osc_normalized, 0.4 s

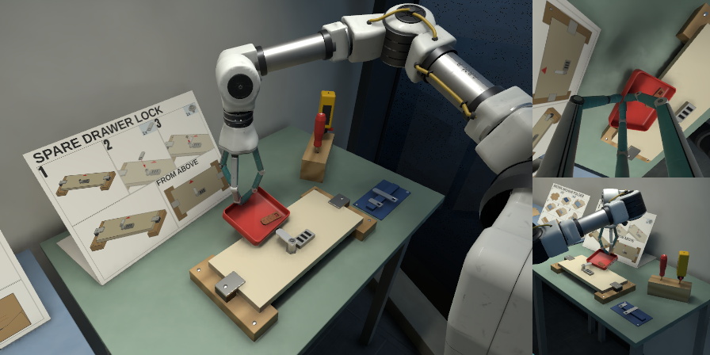R 571 -17 96, 0 0 -100, -100 -7 0, 0, tips 0 -4 196, 4 4 199, -2 5 198. Base. Camera 83 406 625, 56 -59 -58, -71 -71 3

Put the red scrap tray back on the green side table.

[0.003, 0.005, 0.086, 0.000, 0.000, 0.000, 0.07, 0.000, 0.000, 0.000, 0.000, 0.000, 0.000, 0.000, 0.000, 0.000, 0.000, 0.000, 0.000]
